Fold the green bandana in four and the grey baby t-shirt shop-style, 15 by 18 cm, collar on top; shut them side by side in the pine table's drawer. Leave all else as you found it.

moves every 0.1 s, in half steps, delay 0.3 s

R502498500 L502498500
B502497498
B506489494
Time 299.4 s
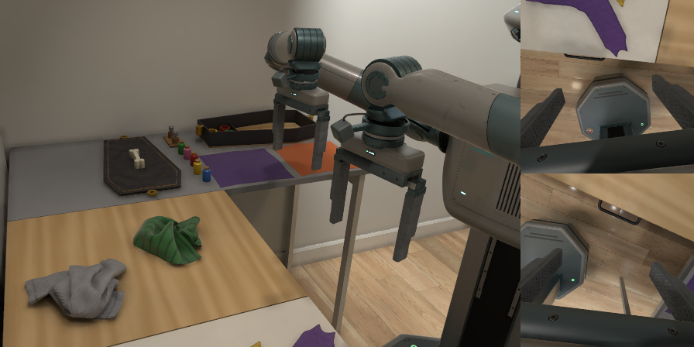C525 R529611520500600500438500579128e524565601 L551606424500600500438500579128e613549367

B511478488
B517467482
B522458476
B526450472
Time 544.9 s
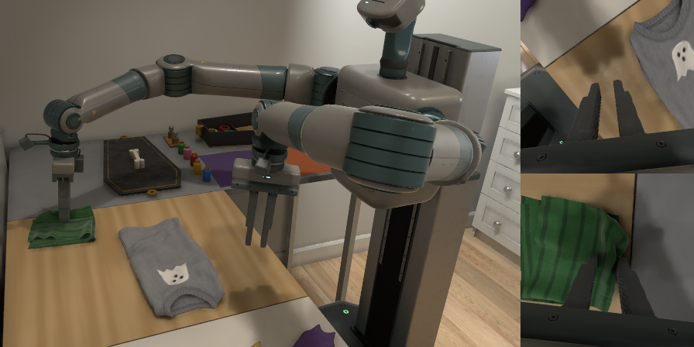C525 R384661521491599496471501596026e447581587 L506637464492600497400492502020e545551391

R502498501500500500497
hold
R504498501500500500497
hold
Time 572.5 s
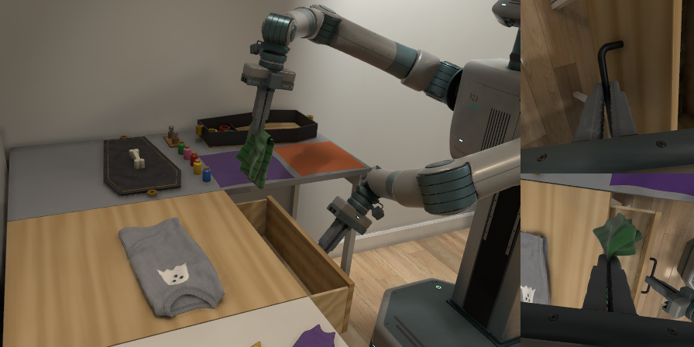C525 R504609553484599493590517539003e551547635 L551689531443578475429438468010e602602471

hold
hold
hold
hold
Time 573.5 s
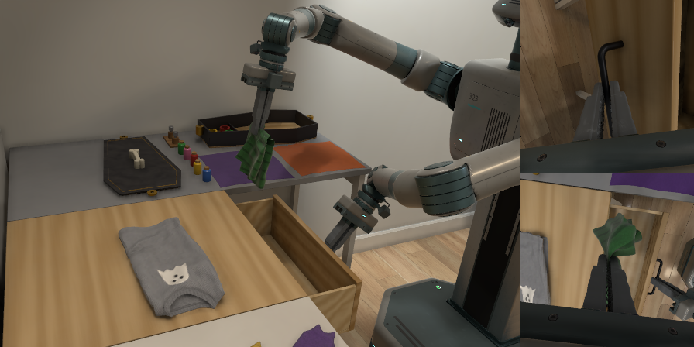C525 R504609553484599493590517539003e551547635 L555689532443578475429438468010e602603472

L526498511
L526498511
L526498511
L528498511
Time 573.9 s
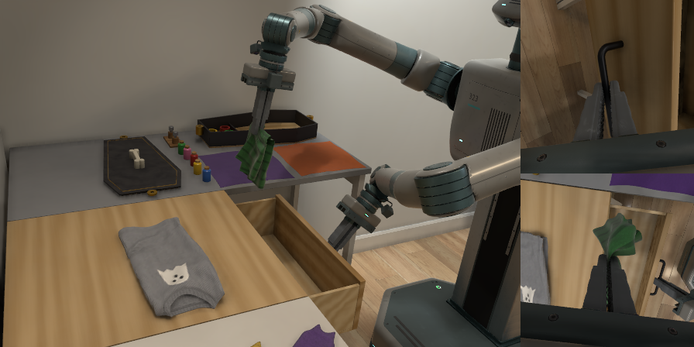C525 R504609553484599493590517539003e551547635 L557689533443578475429438468010e602603473

L528498511
L528498511
L526498511499502496500
L526498511
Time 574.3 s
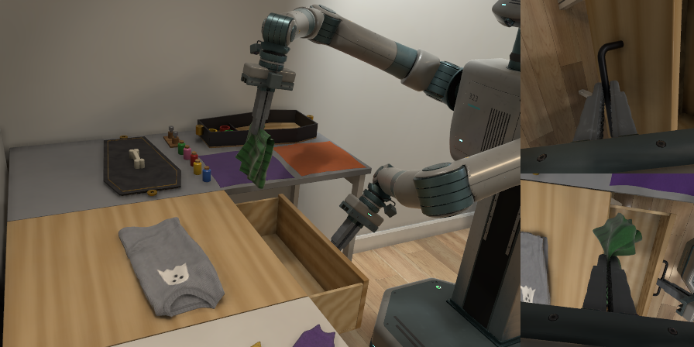C525 R504609553484599493590517539003e551547635 L559689534443578475429438468010e602604473

L526498511
L528498511
L528498511
L528498511
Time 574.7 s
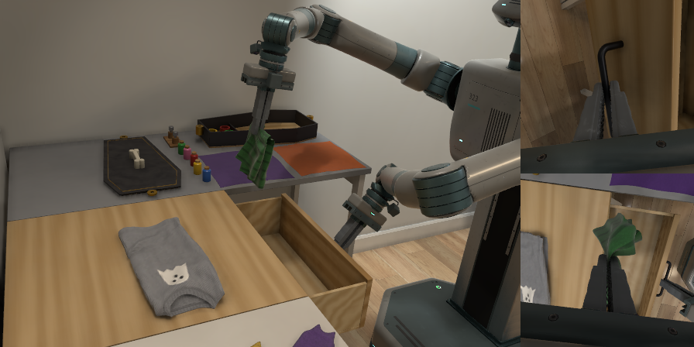C525 R504609553484599493590517539003e551547635 L561689535443579475428438468010e602604474

L526498511
L526498511
L526498511
L526498511501502496500
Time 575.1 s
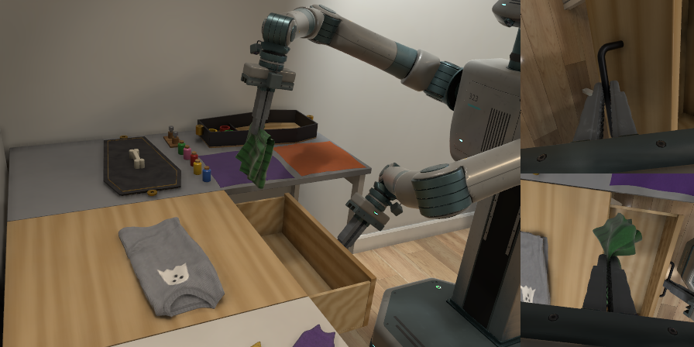C525 R504609553484599493590517539003e551547635 L564689536444579475428438468010e601605475

L526498511
L526498511
L526498511
L526498511
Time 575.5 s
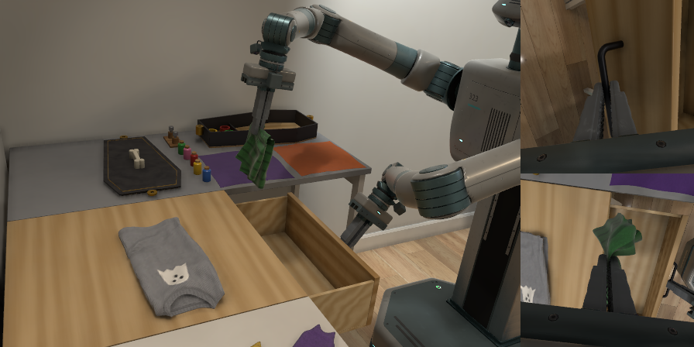C525 R504609553484599493590517539003e551547635 L566689537444579475428439468010e601606475

L526498511
L528498511
L528498511
L528498511
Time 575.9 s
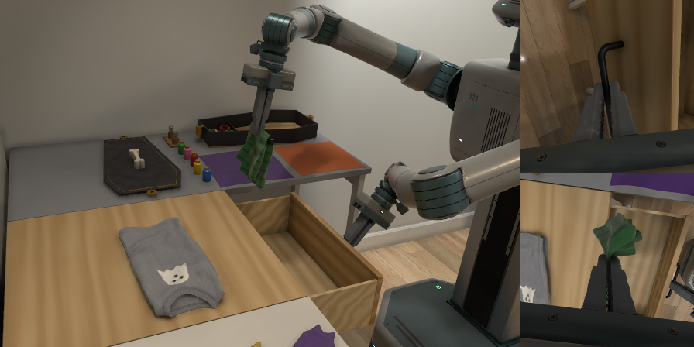C525 R504609553484599493590517539003e551547635 L568689538444579475428439467010e601607476

L526498511499502496500
L526498511
L526498511
L526498511
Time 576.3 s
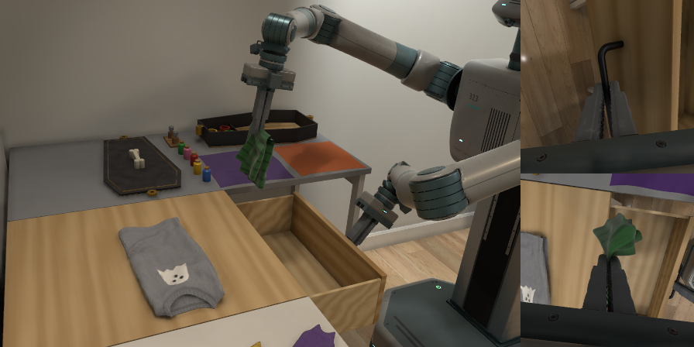C525 R504609553484599493590517539003e551547635 L571689539444579475428439467010e601608477

L526498511
L528498511
L528498511
L528498511
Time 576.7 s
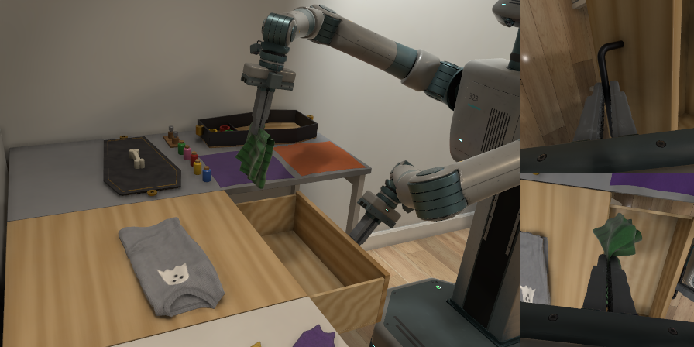C525 R504609553484599493590517539003e551547635 L573689540444579476427439467010e601609478

L526498511
L526498511
L526498511501502496500
L532498513
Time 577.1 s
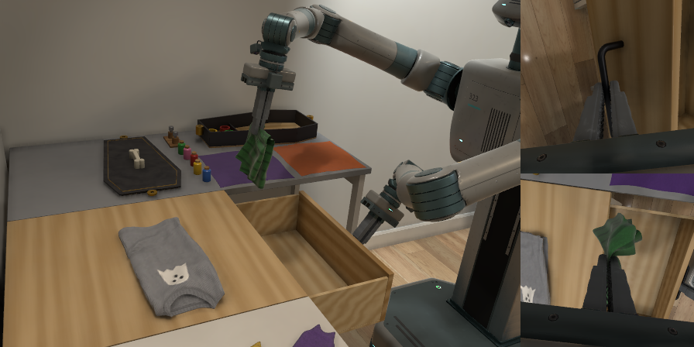C525 R504609553484599493590517539003e551547635 L575689541445580476427439467010e601610479

L504496499500500500500
hold
hold
hold
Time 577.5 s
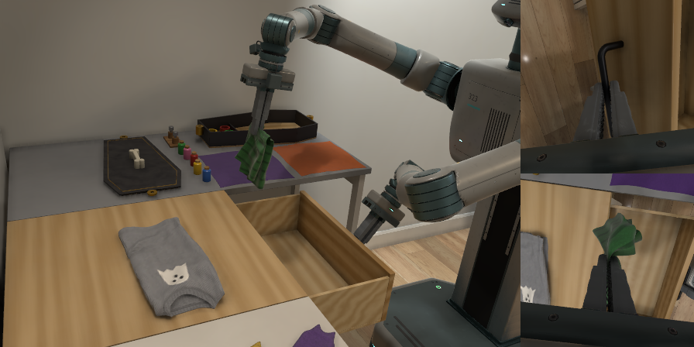C525 R504609553484599493590517539003e551547635 L576689542444579475428439467010e600610479

hold
hold
hold
hold
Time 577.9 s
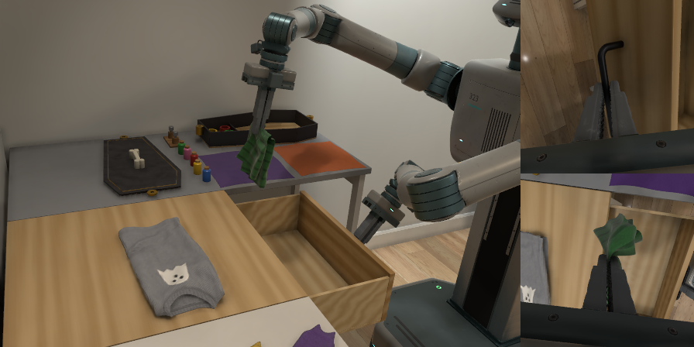C525 R504609553484599493590517539003e551547635 L576689541444579475428439467010e601610479

hold
hold
hold
hold
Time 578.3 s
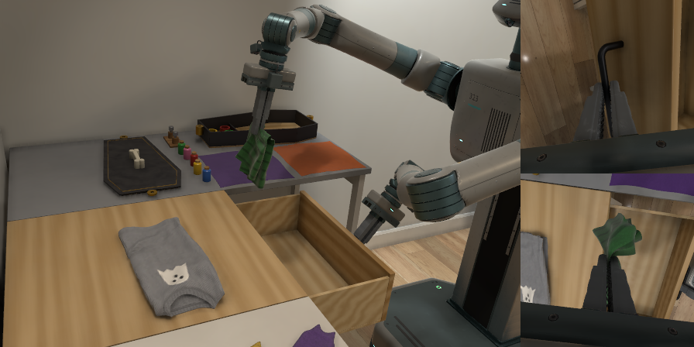C525 R504609553484599493590517539003e551547635 L576689541444579475428439467010e601610479

hold
hold
hold
hold
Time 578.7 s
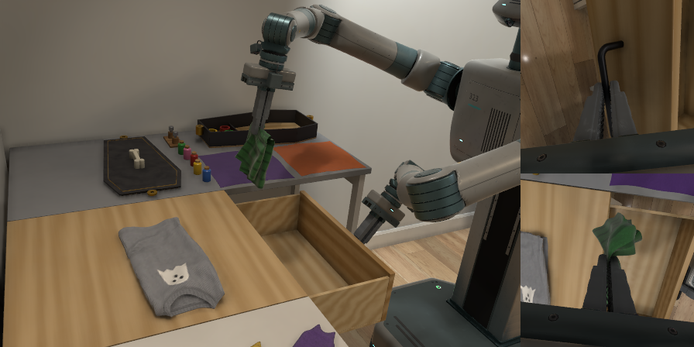C525 R504609553484599493590517539003e551547635 L576689541444579475428439467010e601610479

hold
hold
hold
hold
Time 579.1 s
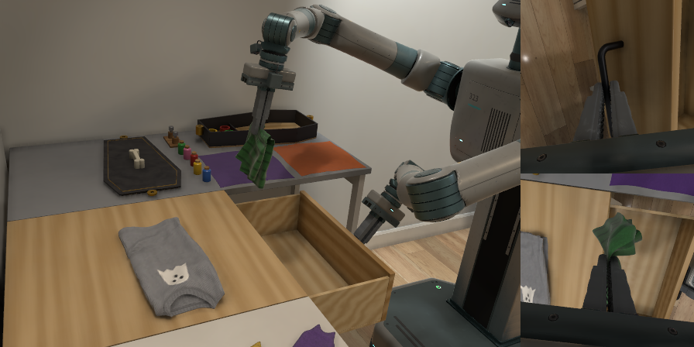C525 R504609553484599493590517539003e551547635 L576689541444579475428439467010e601610479

hold
hold
L504496499500500500518
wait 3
L500500500
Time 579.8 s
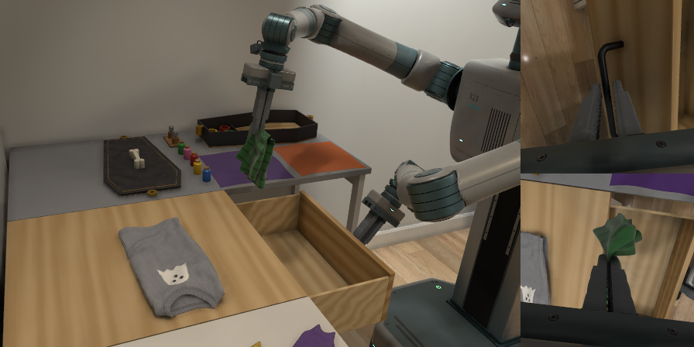C525 R504609553484599493590517539003e551547635 L576689542444579475428439467028e601610479

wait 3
R508498501500508500500 L511488504
R513500504499516497500 L521478507e489474513
R522504509499526496500 L532460513e480450523
R527506513498536493500 L539446515498502499500e473428537
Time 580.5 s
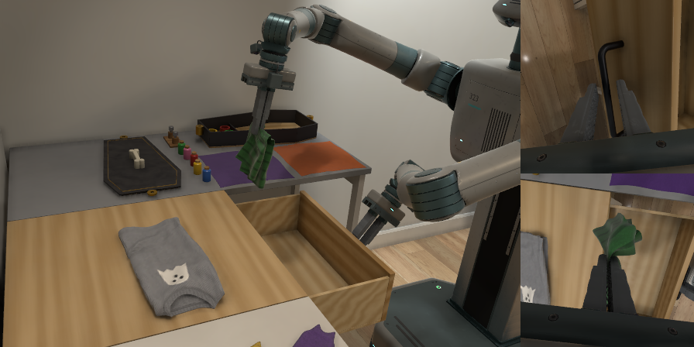C525 R504609553484599493591517539003e551547635 L576689542444579475428439467028e601610479

R530508516496542492500 L538440513497506495500e474410527
R533510515496546492500 L534436505497510491500e484410511
R533512515497546491500 L530434493497514484500e496410486
R531514514499546491500 L531432483498518480500
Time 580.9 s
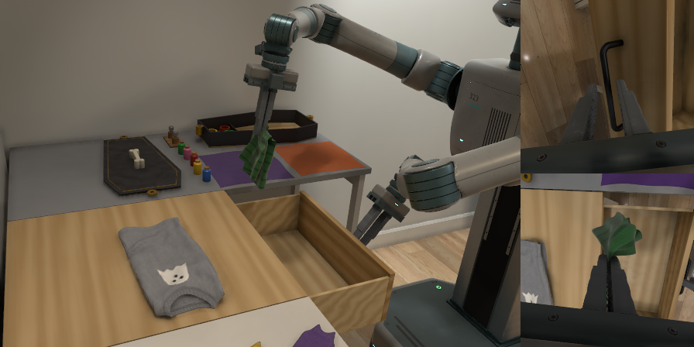C525 R508610555486599495596515523003e551547636 L581682544444579476427439469028e597601484

R529516514499546491500 L532432473497520478500
R527518515499546491500 L535434463497520478500
R525518514498546493500 L537434457497520478500
R525518514498544493500 L537436453497520478500
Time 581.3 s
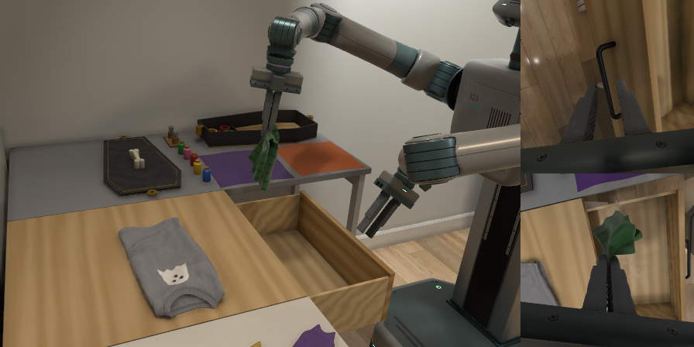C525 R512612557490599496599510498003e552547639 L586672542450584479420446476028e597587480

R525520514497544495500 L535438451497520478500
R525522514499546496500 L535440446497522478500e555444411
R522524518499546496500 L535444446497524478500
R522528518499546496500 L532448447496526480500
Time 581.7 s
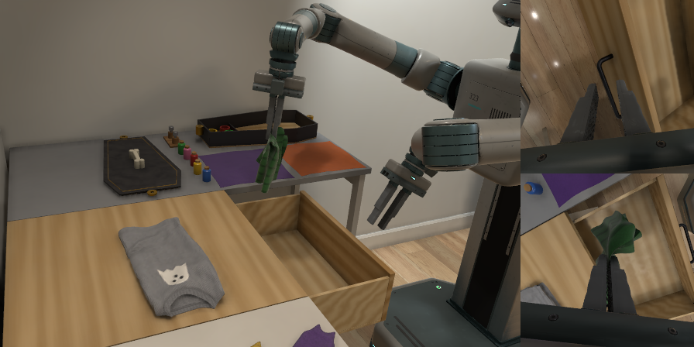C525 R516616560493600497596506473003e552547641 L591662535458589483411455487028e602575469

R519530519499546496500 L528450448497528482500
R519534519499546496500e499506510 L524452447497532484500
R517534518499548496500 L518452445497534484500
R516536516499548496500 L515454442497536484500
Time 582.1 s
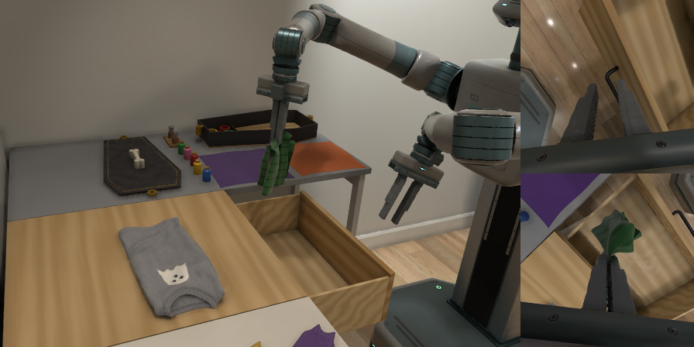C525 R519620562494600499586504450003e552548644 L596653527466593486406466500028e612566456

R514540515499548496500 L514456439497536484500
R510544514499546496500 L511458436497536484500
R508548513499540496500 L505458432497536484500
R504554512499534496500 L502458429497536484500
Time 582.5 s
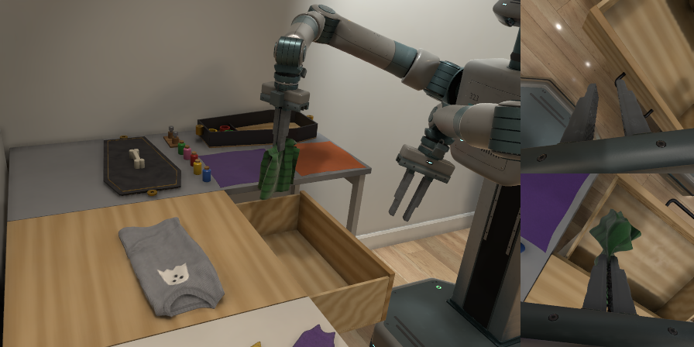C525 R521626565497600499570502429003e552549646 L598646518472596491405474519028e624559443

R503562509501528498500 L502460425497536484500e589484441
R501570511501522498500 L500462424497536482500e582488449
R499576508501518498500 L498466423497536484500e576494454
R499582508501516498500 L494468422499536485500e569498462
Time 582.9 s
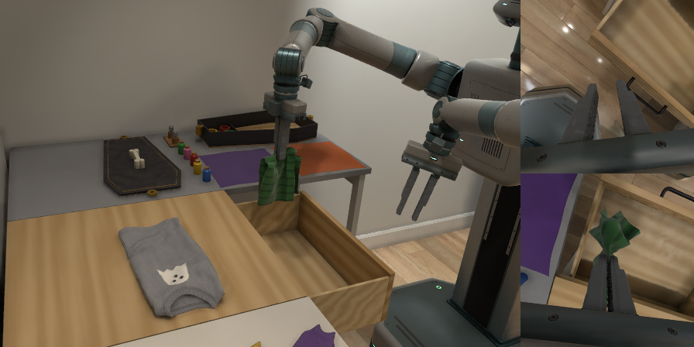C525 R522635567499600500554500416003e551553647 L599640507479598494409483538028e639556432

R499584508500516500500 L493472424498534487500e559504467
R501584509500514500500 L493474426498532487500
R502572507500512500500 L495480437497526489500
R501556504500508500500 L495484450497520491500
